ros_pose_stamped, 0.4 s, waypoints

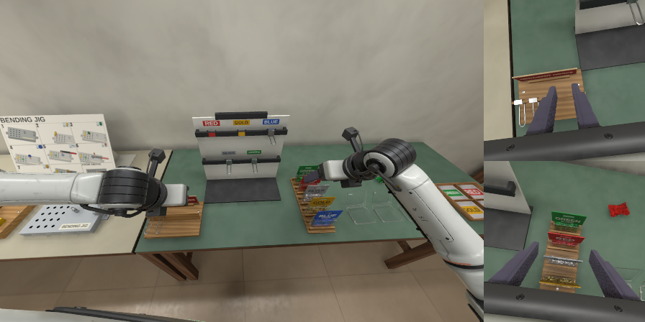R 539 -225 912, 50 8 -86, 17 -99 0, 93. L 402 241 900, 45 8 -89, 17 -99 -1, 28. Base. Head 7 45. Camera 151 10 1352, 71 8 -70, 12 -99 0
right_pose: {position: {x: 0.5391, y: -0.2248, z: 0.9116}, orientation: {x: -0.962, y: -0.080, z: -0.259, w: 0.022}}
right_gripper: {position: 0.0930}
left_pose: {position: {x: 0.4018, y: 0.2414, z: 0.9005}, orientation: {x: -0.969, y: -0.081, z: -0.233, w: 0.023}}
left_gripper: {position: 0.0277}
base: {forward: 0.0000, left: 0.0000, turn_left: 0.000}
head: {pan: 0.117, tilt: 0.779}

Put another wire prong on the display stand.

right_pose: {position: {x: 0.5391, y: -0.2249, z: 0.9116}, orientation: {x: -0.962, y: -0.080, z: -0.259, w: 0.022}}
left_pose: {position: {x: 0.3573, y: 0.3183, z: 0.8364}, orientation: {x: -0.970, y: -0.081, z: -0.229, w: 0.023}}
